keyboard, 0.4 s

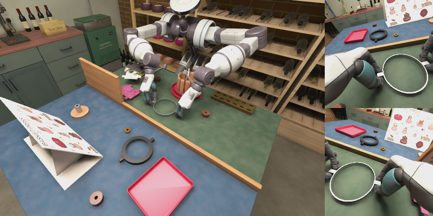R -54 638 764, 28 95 -14, -62 6 -79, 4, tips 22 39 153, 24 73 156, 8 54 93. L 102 637 668, -25 95 19, 42 -7 91, 8, tips 22 -38 153, 24 -77 155, 9 -54 93. Base. Camera 660, 1 67 74, 100 -1 0

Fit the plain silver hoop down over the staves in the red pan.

R> x4 thumb 2 12 -4 index 2 -12 -5 middle 0 -1 -4 L> x7 thumb 0 -3 0 index 1 5 0
